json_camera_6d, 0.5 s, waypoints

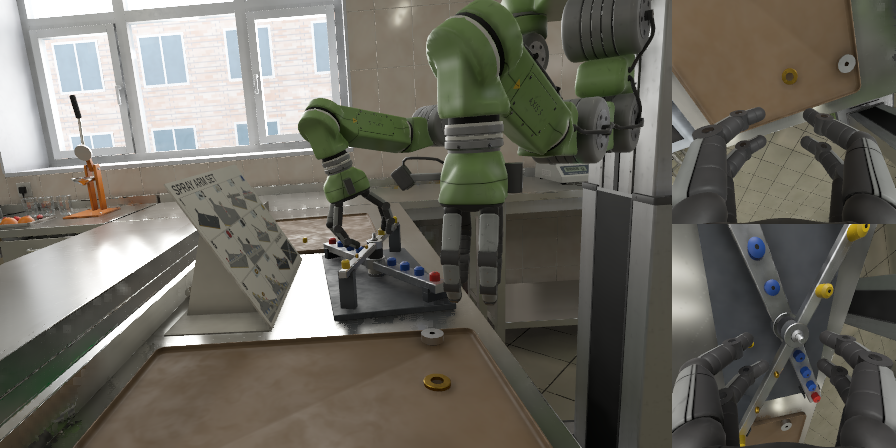R 62 25 943, 36 90 23, 92 -39 8, 73, tips 18 -41 147, 18 48 146, -18 48 147, -18 -26 146. L 159 66 509, 7 98 20, 39 -22 89, 41, tips 19 28 146, 18 -29 146, -18 -29 146, -18 29 146. Base. Camera 327, -7 -98 -20
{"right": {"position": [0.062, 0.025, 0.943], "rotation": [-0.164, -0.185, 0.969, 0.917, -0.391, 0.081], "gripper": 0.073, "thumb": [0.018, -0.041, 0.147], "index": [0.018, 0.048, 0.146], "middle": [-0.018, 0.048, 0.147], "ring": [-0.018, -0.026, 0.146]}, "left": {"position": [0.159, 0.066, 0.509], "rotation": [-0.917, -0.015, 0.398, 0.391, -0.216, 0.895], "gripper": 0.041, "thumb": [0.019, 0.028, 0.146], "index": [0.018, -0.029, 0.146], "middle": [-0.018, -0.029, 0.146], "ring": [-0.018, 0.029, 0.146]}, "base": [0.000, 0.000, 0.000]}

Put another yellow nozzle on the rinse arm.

{"right": {"position": [0.034, 0.007, 0.938], "rotation": [-0.478, -0.118, 0.870, 0.836, -0.365, 0.410], "gripper": 0.037, "thumb": [0.018, -0.024, 0.147], "index": [0.018, 0.026, 0.146], "middle": [-0.018, 0.026, 0.147], "ring": [-0.018, -0.023, 0.146]}, "left": {"position": [0.158, 0.067, 0.509], "rotation": [-0.917, -0.015, 0.398, 0.391, -0.215, 0.895], "gripper": 0.041, "thumb": [0.019, 0.029, 0.146], "index": [0.018, -0.029, 0.146], "middle": [-0.018, -0.029, 0.146], "ring": [-0.018, 0.028, 0.146]}, "base": [0.000, 0.000, 0.000]}
